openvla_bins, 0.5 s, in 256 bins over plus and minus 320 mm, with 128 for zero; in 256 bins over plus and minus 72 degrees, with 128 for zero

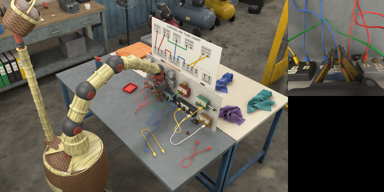R 130 24 2080, 10 74 66, -63 -47 62, 11. Base. Camera 1394, -2 -79 -61

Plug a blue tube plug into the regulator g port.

132 126 130 128 128 128 1 128 128 128
